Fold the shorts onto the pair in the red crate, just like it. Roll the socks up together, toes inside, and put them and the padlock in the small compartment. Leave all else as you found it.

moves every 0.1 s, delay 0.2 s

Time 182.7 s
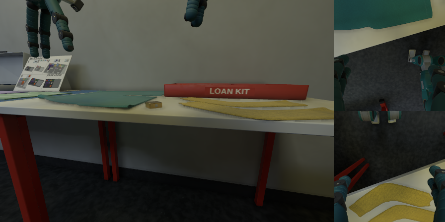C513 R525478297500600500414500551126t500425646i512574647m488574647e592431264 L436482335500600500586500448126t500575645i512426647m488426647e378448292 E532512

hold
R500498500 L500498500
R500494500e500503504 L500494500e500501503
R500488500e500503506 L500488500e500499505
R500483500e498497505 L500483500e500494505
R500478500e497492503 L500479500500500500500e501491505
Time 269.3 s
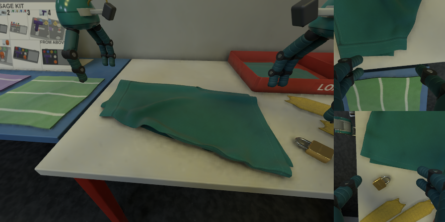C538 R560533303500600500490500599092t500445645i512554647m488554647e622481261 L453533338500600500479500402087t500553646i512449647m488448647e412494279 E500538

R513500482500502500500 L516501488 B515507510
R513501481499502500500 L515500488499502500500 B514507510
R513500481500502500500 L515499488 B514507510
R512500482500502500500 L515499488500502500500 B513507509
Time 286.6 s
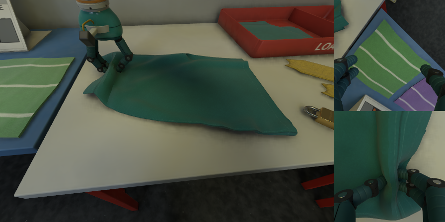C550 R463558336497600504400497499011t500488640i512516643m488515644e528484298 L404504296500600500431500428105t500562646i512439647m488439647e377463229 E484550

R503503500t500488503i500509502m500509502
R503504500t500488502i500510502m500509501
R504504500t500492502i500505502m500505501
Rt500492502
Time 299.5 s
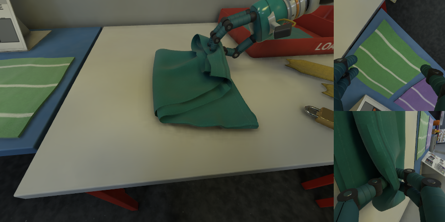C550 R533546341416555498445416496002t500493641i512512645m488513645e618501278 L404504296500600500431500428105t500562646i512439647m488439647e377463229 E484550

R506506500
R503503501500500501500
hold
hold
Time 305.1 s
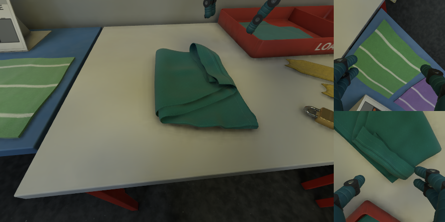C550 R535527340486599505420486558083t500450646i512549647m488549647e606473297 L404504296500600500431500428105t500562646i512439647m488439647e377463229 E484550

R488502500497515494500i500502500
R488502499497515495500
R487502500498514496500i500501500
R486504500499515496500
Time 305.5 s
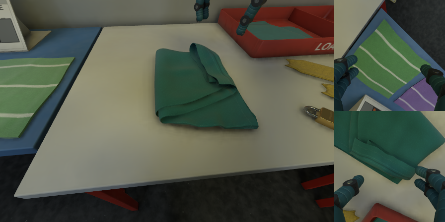C550 R530528340496600502434496575086t500448646i512551647m488551647e597474302 L404504296500600500431500428105t500562646i512439647m488439647e377463229 E484550

R485506499500515497500
R485508499501515497500e484502505
R484509499501516497500
R484511499501516498500
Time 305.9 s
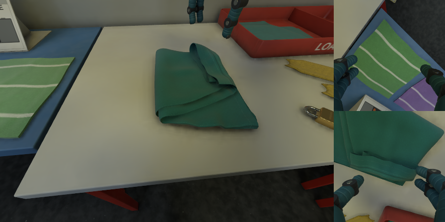C550 R524530339502600500452501588086t500448646i512551647m488551647e589476305 L404504296500600500431500428105t500562646i512439647m488439647e377463229 E484550

R485513499501515498500
R488514499502515497500
R491513500502515497500
R494515500501512498500
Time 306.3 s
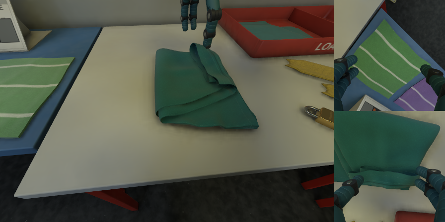C550 R517535339507600501475501597086t500448646i512551647m488551647e581478306 L404504296500600500431500428105t500562646i512439647m488439647e377463229 E484550

R497517500500508499500
R500519499
R500520500
R500521500
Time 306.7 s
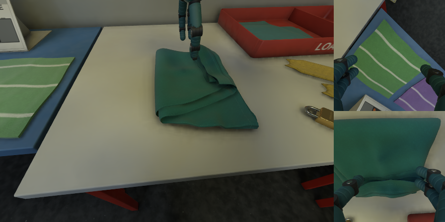C550 R515542339510599500493500600086t500448646i512551647m488551647e576481307 L404504296500600500431500428105t500562646i512439647m488439647e377463229 E484550

R500520500
R500516500
R500512500
R500506500
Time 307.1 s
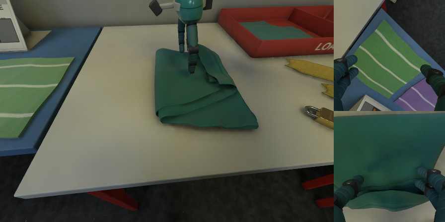C550 R515551339510599500493500600086t500448646i512551647m488551647e575486306 L404504296500600500431500428105t500562646i512439647m488439647e377463229 E484550

R500502500
hold
hold
hold
R502500500
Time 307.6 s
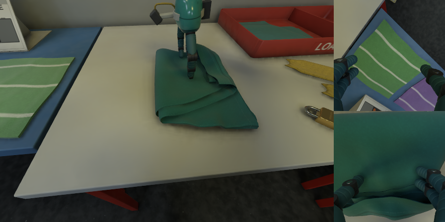C550 R514554339510599500493500600086t500448646i512551647m488551647e575488305 L404504296500600500431500428105t500562646i512439647m488439647e377463229 E484550

R505501501
R507501501
R509501500
R511502500
R513502501
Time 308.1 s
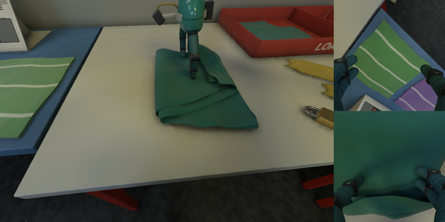C550 R516554339510599501493500600086t500448646i512551647m488551647e577488305 L404504296500600500431500428105t500562646i512439647m488439647e377463229 E484550

R513501501e511496499
R512500501
R512499501
R513499500
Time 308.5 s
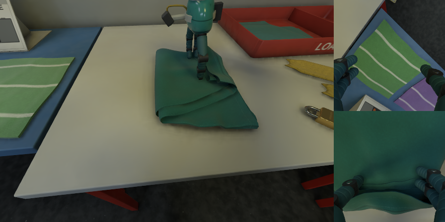C550 R522555339510599501493500600086t500448646i512551647m488551647e581487304 L404504296500600500431500428105t500562646i512439647m488439647e377463229 E484550

R513499501
R512499501
R512498501
R513498501
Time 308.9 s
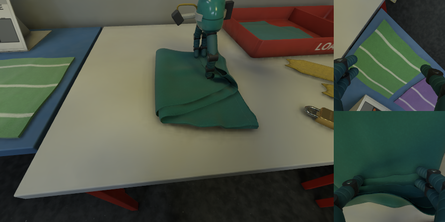C550 R527554340510599501493500600087t500448646i512551647m488551647e586486303 L404504296500600500431500428105t500562646i512439647m488439647e377463229 E484550

R513498501
R512497501
R512497501
R512497501
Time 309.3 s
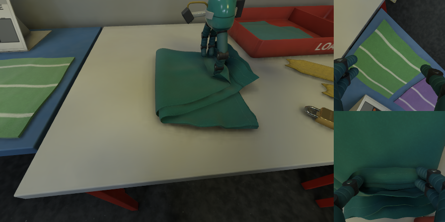C550 R532553340510599501493500600087t500448646i512551647m488551647e590485302 L404504296500600500431500428105t500562646i512439647m488439647e377463229 E484550

R512497501
R513498501
R513500500
R512500501
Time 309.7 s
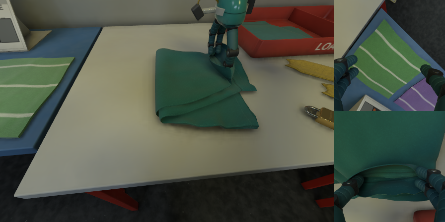C550 R538552341510599501493500600087t500448646i512551647m488551647e595484301 L404504296500600500431500428105t500562646i512439647m488439647e377463229 E484550

R512500501
R513501501
R512502500
R512502500
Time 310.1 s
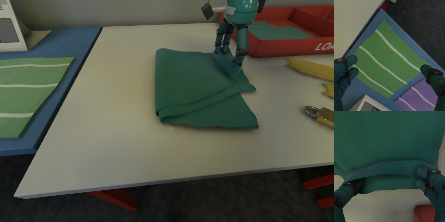C550 R543552341510599501493500600087t500448646i512551647m488551647e599483299 L404504296500600500431500428105t500562646i512439647m488439647e377463229 E484550

R513502501
R513502501
R513502501
R513502501
